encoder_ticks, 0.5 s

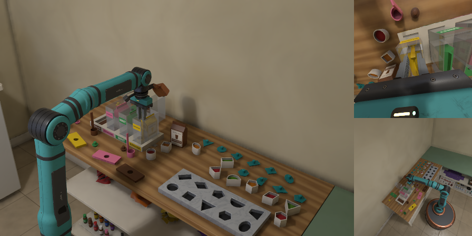R joints -27 0 94 0 85 6, 599 270 159, -1 0 -100, -35 94 0, 21. Base. Camera -104 -1220 1103, 45 74 -50, 86 -51 2
1745,2053,3119,2049,3021,2121,21,0,0,2048

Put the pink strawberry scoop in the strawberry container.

1746,2022,3079,2047,3088,1825,30,0,0,2048
